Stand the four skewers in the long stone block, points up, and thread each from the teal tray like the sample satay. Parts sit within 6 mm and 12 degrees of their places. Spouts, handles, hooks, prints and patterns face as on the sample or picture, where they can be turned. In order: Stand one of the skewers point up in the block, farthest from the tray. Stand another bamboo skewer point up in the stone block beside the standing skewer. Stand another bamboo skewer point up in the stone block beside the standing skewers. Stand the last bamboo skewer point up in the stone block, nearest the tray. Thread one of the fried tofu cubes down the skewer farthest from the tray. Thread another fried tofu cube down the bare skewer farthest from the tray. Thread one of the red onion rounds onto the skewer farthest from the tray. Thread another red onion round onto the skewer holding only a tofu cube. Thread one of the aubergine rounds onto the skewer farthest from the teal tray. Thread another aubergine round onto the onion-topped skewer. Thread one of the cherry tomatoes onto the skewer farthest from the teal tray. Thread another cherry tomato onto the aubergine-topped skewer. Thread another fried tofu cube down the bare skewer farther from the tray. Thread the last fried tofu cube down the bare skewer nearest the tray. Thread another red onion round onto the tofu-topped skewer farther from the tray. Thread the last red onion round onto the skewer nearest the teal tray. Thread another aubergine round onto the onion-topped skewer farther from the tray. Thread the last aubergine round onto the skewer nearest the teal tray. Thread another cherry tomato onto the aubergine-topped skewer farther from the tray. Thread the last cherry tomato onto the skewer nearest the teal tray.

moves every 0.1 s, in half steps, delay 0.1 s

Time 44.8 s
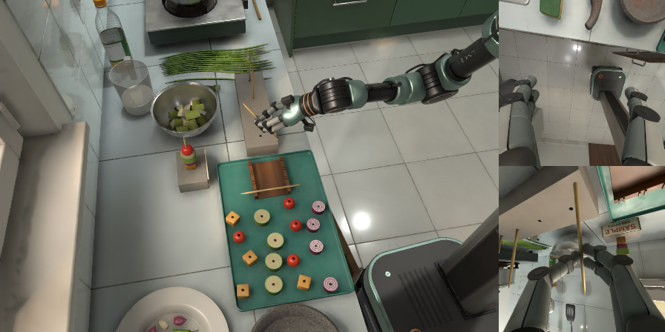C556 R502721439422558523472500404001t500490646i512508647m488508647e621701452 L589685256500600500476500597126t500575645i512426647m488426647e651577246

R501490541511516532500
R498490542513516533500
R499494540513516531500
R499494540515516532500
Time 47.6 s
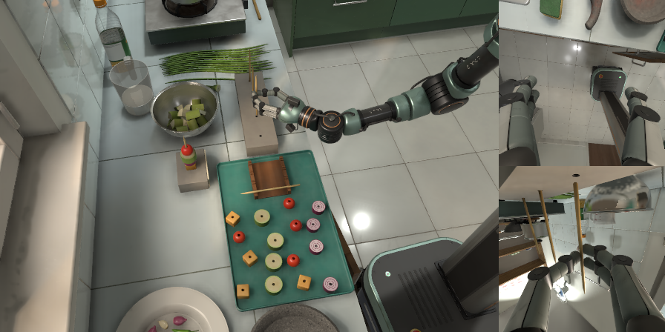C556 R500721461416500554446499416001t500490646i512508647m488508647e626705445 L589685256500600500476500597126t500575645i512426647m488426647e651577246

R502508501
R503508499
R502510501
R502510501
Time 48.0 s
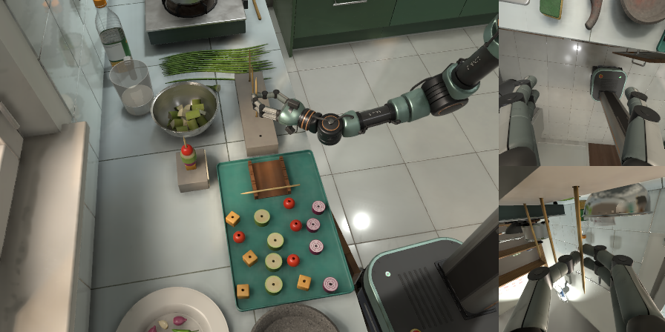C556 R500723461416499554446498416001t500490646i512508647m488508647e626705444 L589685256500600500476500597126t500575645i512426647m488426647e651577246

R500510500
R500510500
R502508501
R504510501
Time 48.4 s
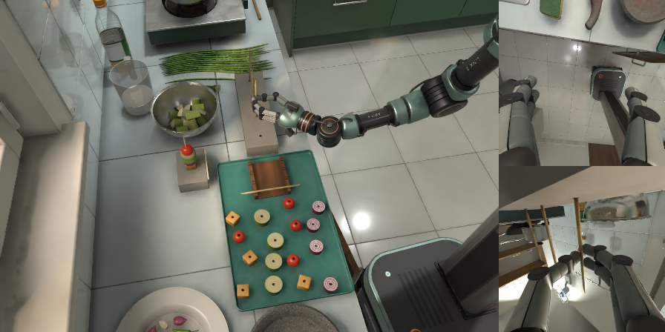C556 R500725461416499554446498416001t500490646i512508647m488508647e625705443 L589685256500600500476500597126t500575645i512426647m488426647e651577246

R502510501
R501510503
R501510503
R502510501
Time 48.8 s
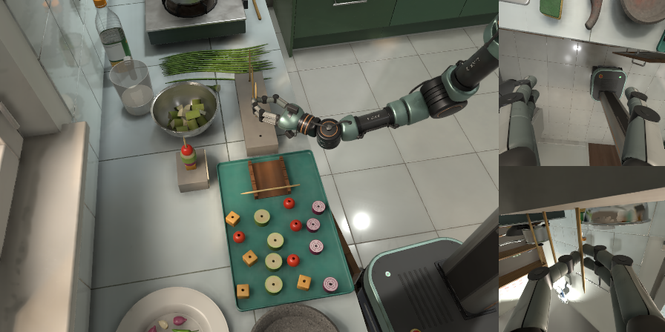C556 R500728461416499554446498416001t500490646i512508647m488508647e625705443 L589685256500600500476500597126t500575645i512426647m488426647e651577246

R502508501
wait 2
R502500501
Rt500505498m500496498
Rt500502499i500498499m500499499
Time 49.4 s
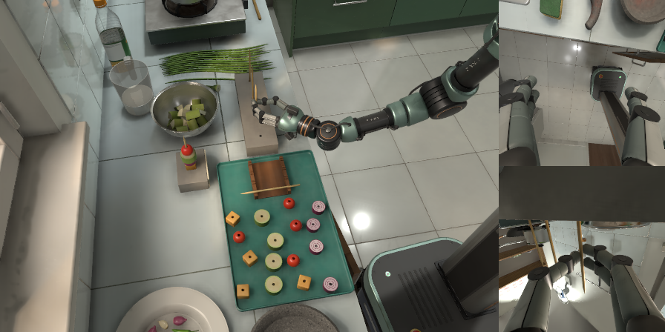C556 R500729461416499554446498416001t500490646i512508647m488508647e624705442 L589685256500600500476500597126t500575645i512426647m488426647e651577246

Rt500499500i500501500m500501500
Rt500498500i500502500m500502500
Rt500497500i500503500m500503500
R502498501t500496500i500504500m500504500
Ri500506500m500504500
hold
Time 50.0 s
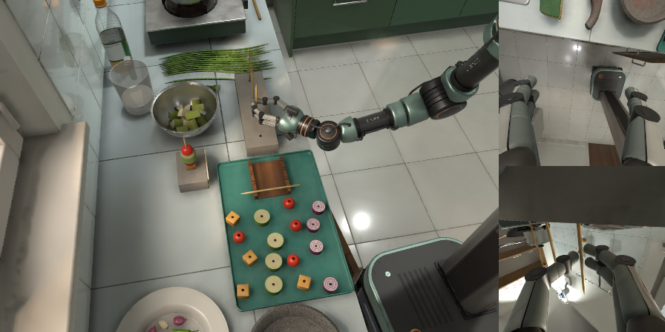C556 R500730461416500554446498416009t500486646i512511647m488512647e624705442 L589685256500600500476500597126t500575645i512426647m488426647e651577246

Ri500502500
hold
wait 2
R504498500
R520492489
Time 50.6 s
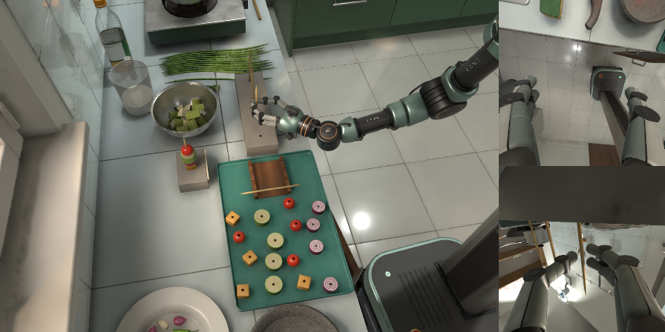C556 R500729461416499554446498416012t500485646i512514647m488514647e625705442 L589685256500600500476500597126t500575645i512426647m488426647e651577246

R538488474
R542488450498496495500
R534492427494494489500
R519498415489490480500
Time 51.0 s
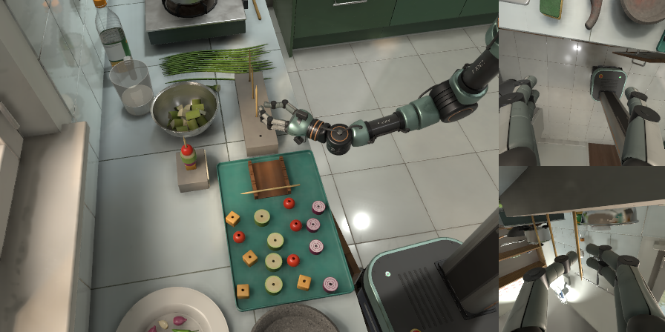C556 R507728453415503552448499415012t500485646i512514647m488514647e631707440 L589685256500600500476500597126t500575645i512426647m488426647e651577246

R505502413484486474500
R498502424484484470500
R497502436485484468500
R498502445487484469500
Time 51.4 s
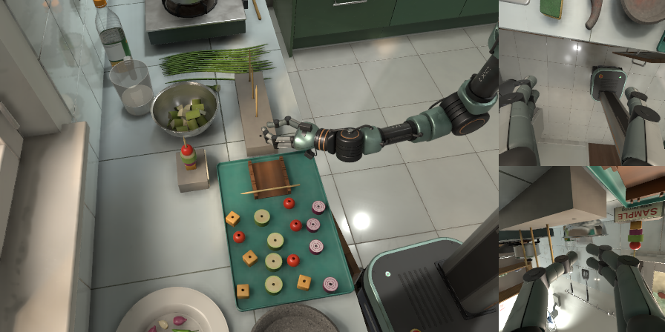C556 R508729433413529541457499410012t500485646i512514647m488514647e636708430 L589685255500600500476500597126t500575645i512426647m488426647e651577246

R499500450487484467500
R499500454487482467500
R499500459487482467500
R498500462488484465500
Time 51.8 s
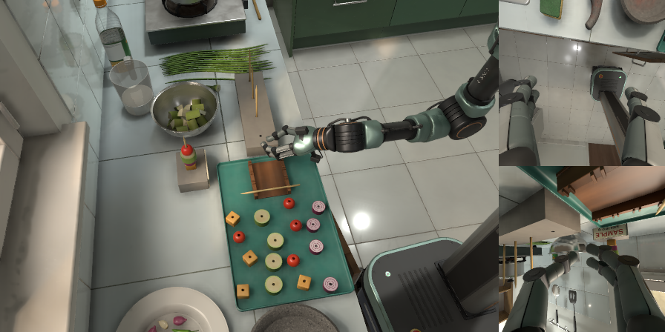C556 R508730424418550528467499406012t500485646i512514647m488514647e633709428 L589685256500600500476500597126t500575645i512426647m488426647e651577246

R498500467490484466500
R498498467493482465500
R498498467493482465500
R497500469493484465500
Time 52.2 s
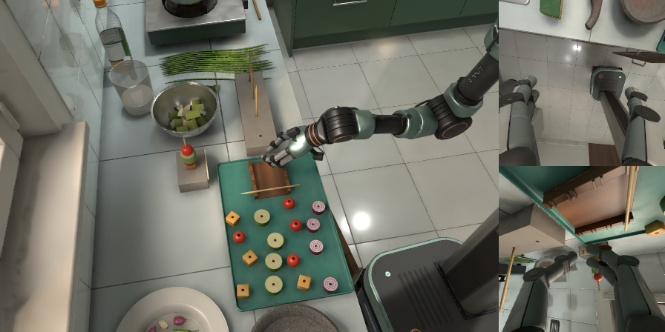C556 R507730415431571515479500402012t500485646i512514647m488514647e624708427 L589685256500600500476500597126t500575645i512426647m488426647e651577246

R498500473494484465500
R498498473494484465500
R497500475495486464500
R497500475497484464500
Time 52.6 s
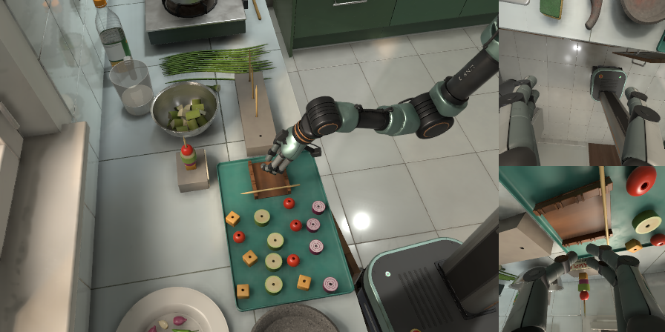C556 R507731409451587504491500400012t500485646i512514647m488514647e611705426 L589685256500600500476500597126t500575645i512426647m488426647e651577246

R497500475499484465500
R498502473499484465500
R498504473500484463500
R499508476502484464500
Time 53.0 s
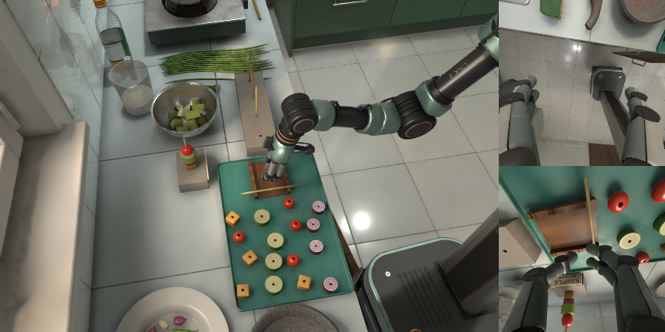C556 R507732402479598499504500400012t500485646i512514647m488514647e594697420 L589685256500600500476500597126t500575645i512426647m488426647e651577246

R496514477503484467500
R497524481502488475500
R501528487502492484500
R502518494501496492500
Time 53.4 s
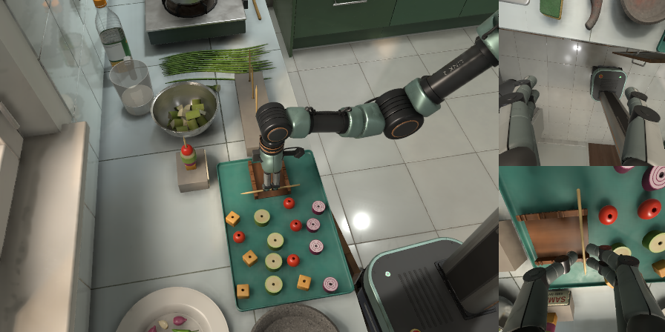C556 R506737398498600499513500401012t500485646i512514647m488514647e585691416 L589685256500600500476500597126t500575645i512426647m488426647e651577246

hold
hold
hold
R501500503
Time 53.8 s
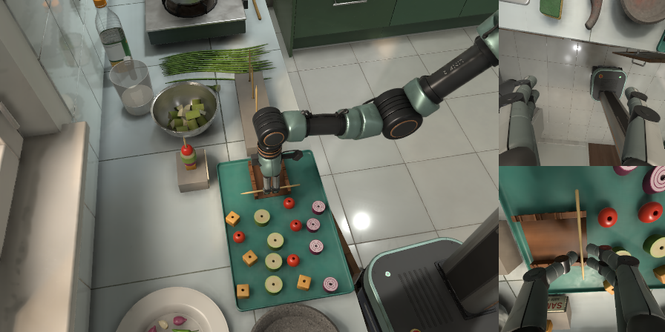C556 R506738397500600500514500401012t500485646i512514647m488514647e584689414 L589685256500600500476500597126t500575645i512426647m488426647e651577246

hold
hold
hold
hold
R502512501
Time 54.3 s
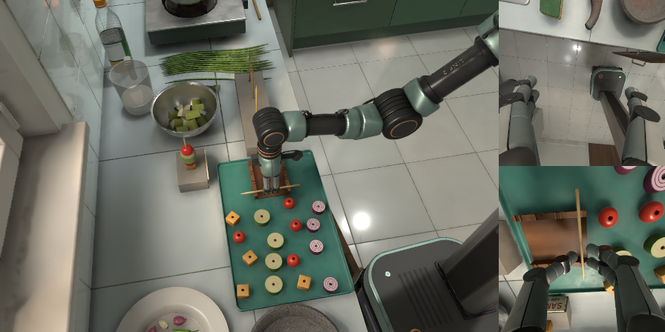C556 R506738397500600500514500401012t500485646i512514647m488514647e584689414 L589685256500600500476500597126t500575645i512426647m488426647e651577246

R502528501
R502534501
R502530501
R502518501500498500500
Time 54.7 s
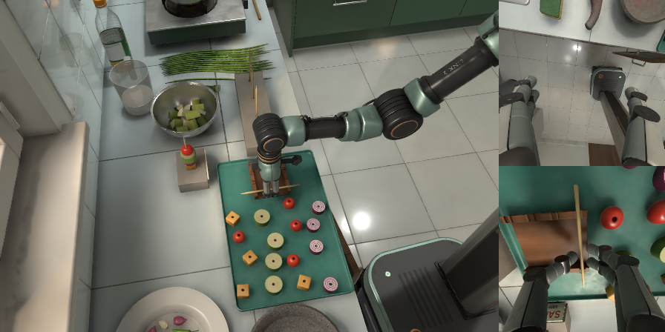C556 R506745397500600500514500401012t500485646i512514647m488514647e584690414 L589685256500600500476500597126t500575645i512426647m488426647e651577246

hold
hold
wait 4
R503498503t500506500i500493500m500494500
hold
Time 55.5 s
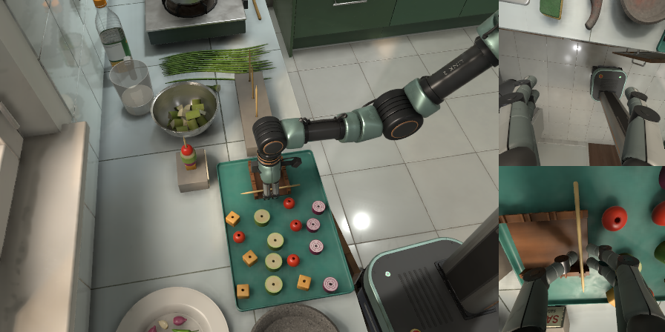C556 R506746397500600500515500401012t500485646i512514647m488514647e584690414 L589685256500600500476500597126t500575645i512426647m488426647e651577246

R501498503t500506500i500493499m500494500
Rt500506500i500494499m500494500
Rt500503499i500497499m500498499
R502496501t500506497i500495498m500496498
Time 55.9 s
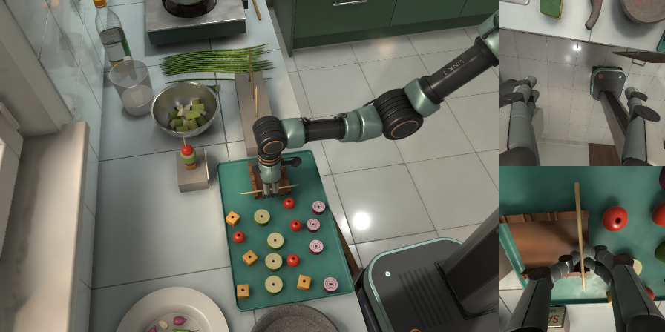C556 R506746397500600500515500401002t500490647i512509648m488509648e584690414 L589685256500600500476500597126t500575645i512426647m488426647e651577246

R503476503499502502500
R502454505500502504500t500507497i500493498m500494498
R503446514499504513500
R503452525497506523500
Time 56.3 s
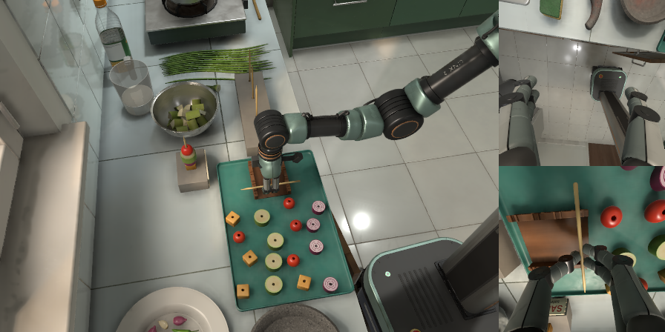C556 R506739398497600500514500401001t500490646i512508648m488509647e585690415 L589685256500600500476500597126t500575645i512426647m488426647e651577246

R504460534496506531500
R504466538497508535500
R503472540497508535500
R502474538497508535500
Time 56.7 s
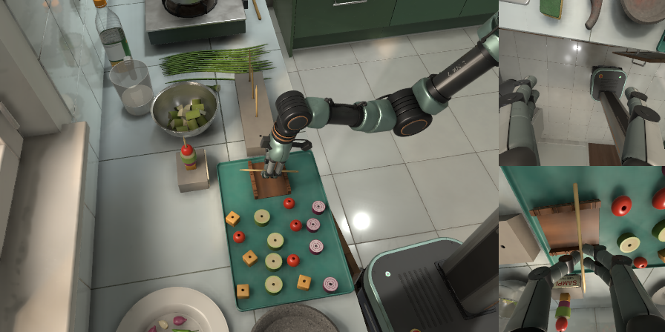C556 R506731406471596498507500400001t500490646i512508648m488508647e597699425 L589685256500600500476500597126t500575645i512426647m488426647e651577246

R500476537498508536500
R502478538498508538500
R502478538498510538500
R502480538500510537500
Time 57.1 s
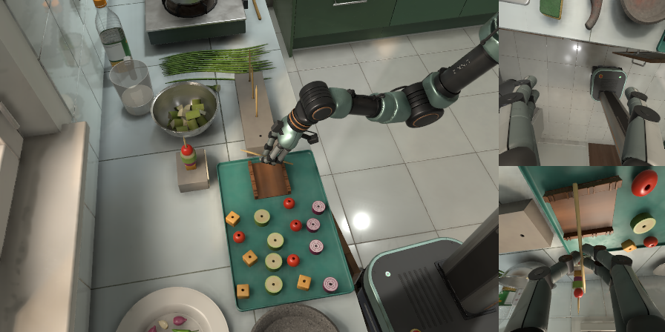C556 R505725414445584499501500400001t500490646i512508648m488508647e609703436 L589685256500600500476500597126t500575645i512426647m488426647e651577246

R502482538502508538500
R501484535500508537500
R501484535500508537500
R502486538502508538500
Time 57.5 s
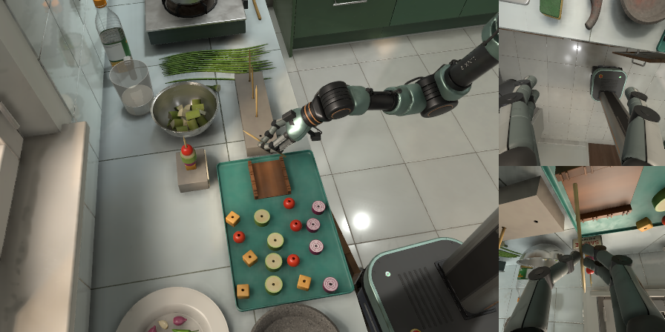C556 R505721422425566504494500400001t500490646i512508648m488508647e621704445 L589685256500600500476500597126t500575645i512426647m488426647e651577246

R501488539504510538500
R500488537504510538500
R500490537504508538500
R500490537505508536500
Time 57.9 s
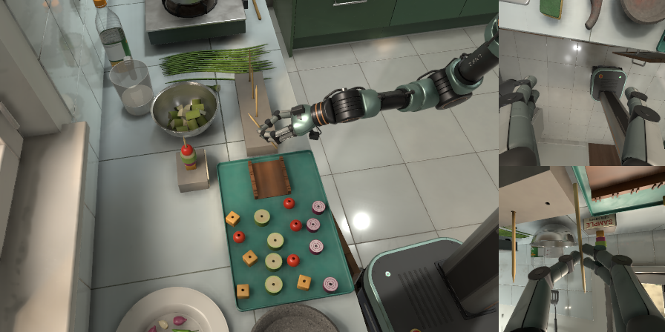C556 R504719430410542511488500401001t500490646i512508648m488508647e631704450 L589685256500600500476500597126t500575645i512426647m488426647e651577246

R500492537505510536500
R500494537507510537500
R499496534507508535500
R500498532506508533500
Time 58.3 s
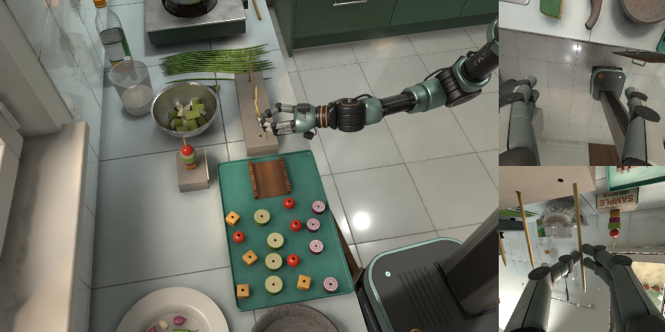C556 R504717438403516518481500402001t500490646i512508648m488508647e636703451 L589685256500600500476500597126t500575645i512426647m488426647e651577246

R500504526504506527500
R499512519503504520500
R500510511502502512500
R501504503502502505500
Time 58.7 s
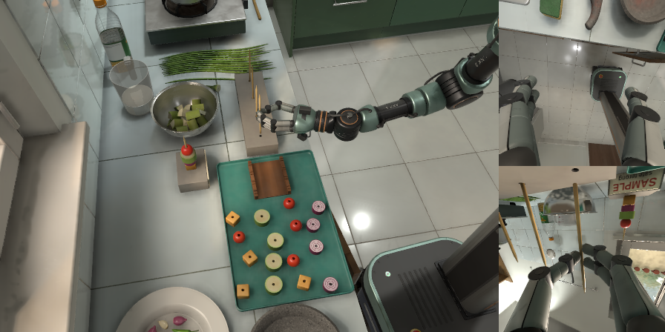C556 R503719442402501521479500402001t500490646i512508648m488508647e636704449 L589685256500600500476500597126t500575645i512426647m488426647e651577246

R502498501
hold
hold
hold
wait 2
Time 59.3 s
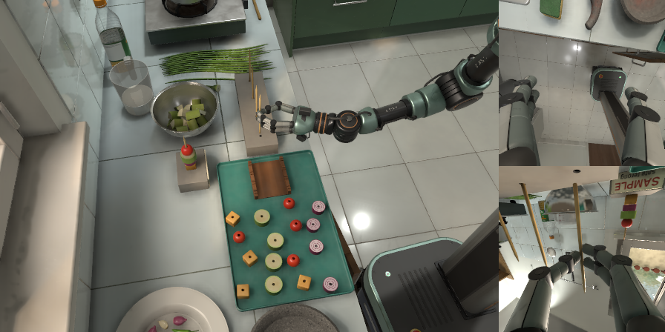C556 R503719442402500522478500402001t500490646i512508648m488508647e636704448 L589685256500600500476500597126t500575645i512426647m488426647e651577246

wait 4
R504502500496500499500
R504506500493500497500
R504508500
R502510501
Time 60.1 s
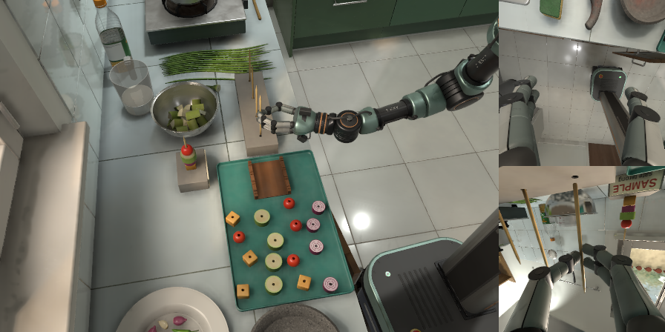C556 R504720442402502522478498403001t500490646i512508648m488508647e637704448 L589685256500600500476500597126t500575645i512426647m488426647e651577246

R502512501
R502510501
R502510501
R502508501
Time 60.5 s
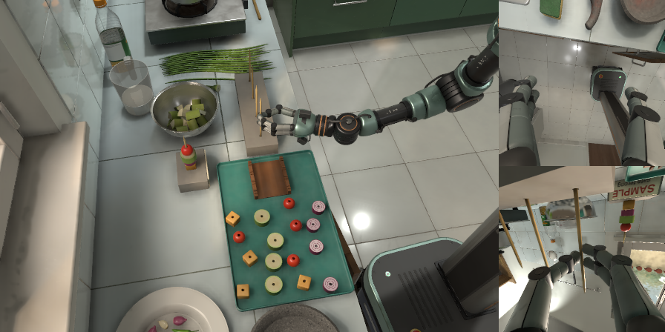C556 R504723442402502522478498403001t500490646i512508648m488508647e636705447 L589685256500600500476500597126t500575645i512426647m488426647e651577246

R502508501
R502510501
R502510501
R502510501
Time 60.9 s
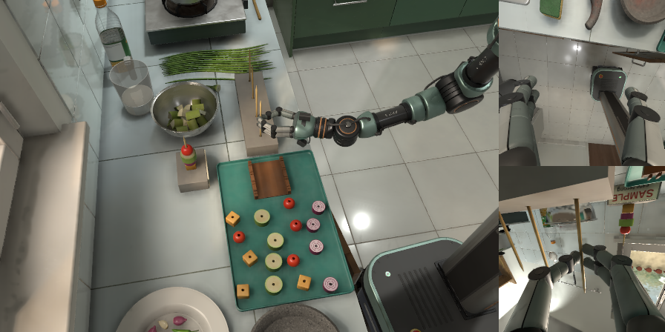C556 R504725442403502522478498403001t500490646i512508648m488508647e636705446 L589685256500600500476500597126t500575645i512426647m488426647e651577246

R501510503
R501510503
R502510501
R502508501
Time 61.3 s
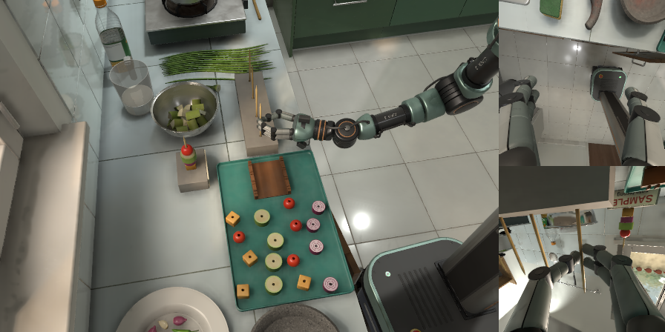C556 R504728442402502522478498403001t500490646i512508648m488508647e636705445 L589685256500600500476500597126t500575645i512426647m488426647e651577246

R502506501
hold
hold
hold
Rt500504499i500497499m500498499
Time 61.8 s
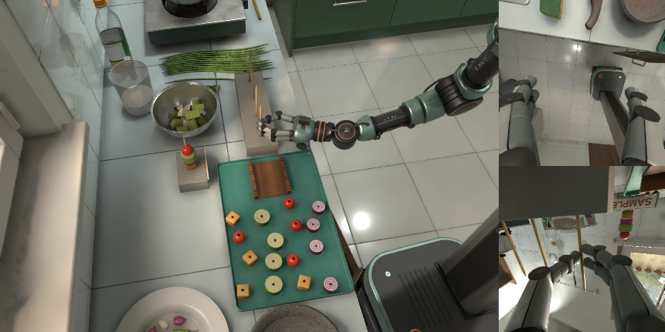C556 R504729442403502522478498403001t500490646i512508648m488508647e635705445 L589685256500600500476500597126t500575645i512426647m488426647e651577246

Rt500501500i500499500m500499500
Rt500499500i500502500m500502500
Rt500497500i500503500m500503500
Rt500496499i500504499m500504499
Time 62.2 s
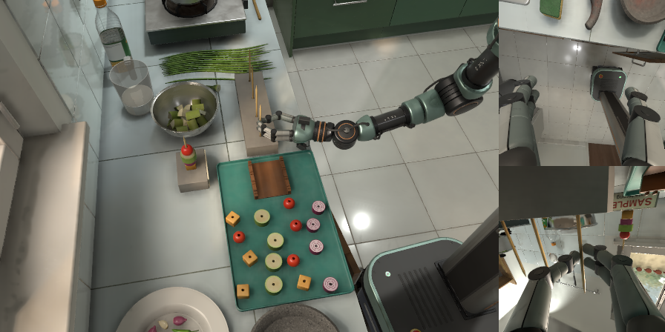C556 R504729442403502522478498403004t500489647i512509648m488510647e635705445 L589685256500600500476500597126t500575645i512426647m488426647e651577246

Rt500493499i500509499m500507499
Rt500486499i500515499m500514500
Rt500484499i500517499m500517500
Rt500488500m500513500
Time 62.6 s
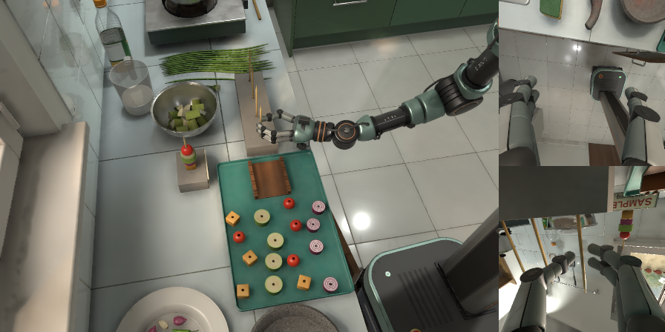C556 R504729442403502522478498403024t500479646i512520647m488519647e636705445 L589685256500600500476500597126t500575645i512426647m488426647e651577246

hold
hold
hold
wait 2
R511490500
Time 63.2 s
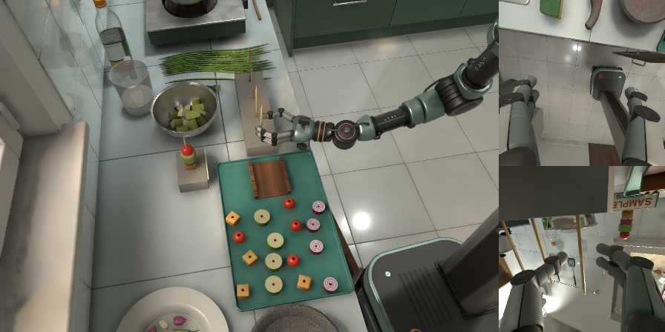C556 R504729442403502522478498403042t500470646i512529646m488529647e636705445 L589685256500600500476500597126t500575645i512426647m488426647e651577246

R526474495
R539462488499498497500
R542456480498494495500
R533466472498490488500
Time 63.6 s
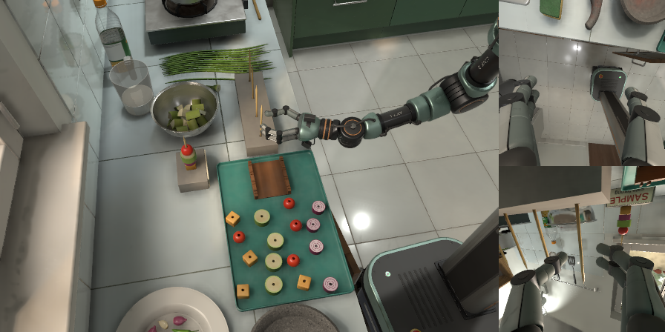C556 R509723440402504521479497402042t500470646i512529646m488529647e643704448 L589685256500600500476500597126t500575645i512426647m488426647e651577246

R515484463499484480500
R500500457497480475500
R492506456498478473500
R488508454498478473500
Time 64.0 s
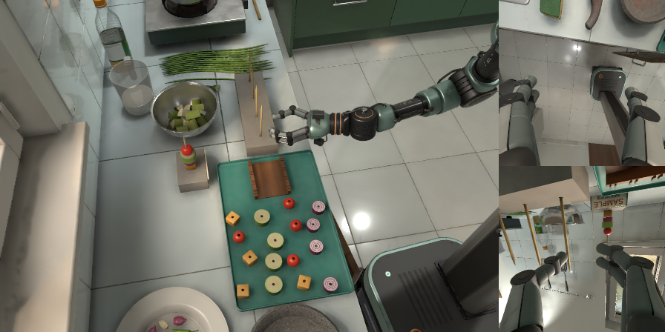C556 R512721433402516511488498401042t500470646i512529646m488529647e645703450 L589685256500600500476500597126t500575645i512426647m488426647e651577246

R486508454500476472500
R484510448501474470500
R482508448503474471500
R480510447504476469500
